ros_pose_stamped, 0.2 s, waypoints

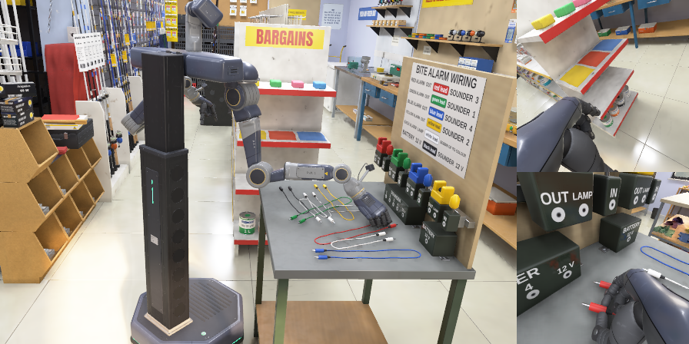R 301 -720 -4, 48 -16 -87, -32 -95 0, 1, tips 18 35 105, 19 58 107, 6 43 72, -10 40 64, -21 39 57. L 375 287 181, 4 -26 -97, -98 -17 0, 72, tips 15 12 123, 15 -106 124, 6 -44 74, -10 -40 66, -21 -39 59. Base. Camera -1055 -1277 661, 72 61 -33, 66 -75 5
right_pose: {position: {x: 0.3014, y: -0.7204, z: -0.0040}, orientation: {x: 0.953, y: -0.158, z: 0.256, w: 0.041}}
right_gripper: {position: 0.0011}
right_thumb: {thumb_x: 0.0177, thumb_y: 0.0345, thumb_z: 0.1053}
right_index: {index_x: 0.0187, index_y: 0.0578, index_z: 0.1072}
right_middle: {middle_x: 0.0059, middle_y: 0.0435, middle_z: 0.0721}
right_ring: {ring_x: -0.0098, ring_y: 0.0401, ring_z: 0.0639}
right_little: {little_x: -0.0210, little_y: 0.0392, little_z: 0.0574}
left_pose: {position: {x: 0.3752, y: 0.2872, z: 0.1813}, orientation: {x: 0.759, y: -0.637, z: 0.100, w: 0.084}}
left_gripper: {position: 0.0720}
left_thumb: {thumb_x: 0.0151, thumb_y: 0.0123, thumb_z: 0.1230}
left_index: {index_x: 0.0155, index_y: -0.1055, index_z: 0.1238}
left_middle: {middle_x: 0.0061, middle_y: -0.0438, middle_z: 0.0742}
left_ring: {ring_x: -0.0100, ring_y: -0.0400, ring_z: 0.0663}
left_little: {little_x: -0.0210, little_y: -0.0385, little_z: 0.0593}
base: {forward: 0.0000, left: 0.0000, turn_left: 0.000}

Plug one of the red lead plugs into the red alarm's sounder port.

right_pose: {position: {x: 0.3015, y: -0.7203, z: -0.0040}, orientation: {x: 0.953, y: -0.158, z: 0.256, w: 0.041}}
right_gripper: {position: 0.0005}
right_thumb: {thumb_x: 0.0177, thumb_y: 0.0371, thumb_z: 0.1048}
right_index: {index_x: 0.0188, index_y: 0.0561, index_z: 0.1064}
right_middle: {middle_x: 0.0059, middle_y: 0.0435, middle_z: 0.0691}
right_ring: {ring_x: -0.0098, ring_y: 0.0401, ring_z: 0.0608}
right_little: {little_x: -0.0210, little_y: 0.0392, little_z: 0.0554}
left_thumb: {thumb_x: 0.0151, thumb_y: 0.0120, thumb_z: 0.1231}
left_index: {index_x: 0.0157, index_y: -0.1057, index_z: 0.1242}
left_middle: {middle_x: 0.0061, middle_y: -0.0438, middle_z: 0.0741}
left_ring: {ring_x: -0.0100, ring_y: -0.0401, ring_z: 0.0660}
left_little: {little_x: -0.0215, little_y: -0.0384, little_z: 0.0598}
base: {forward: 0.0001, left: 0.0000, turn_left: 0.000}
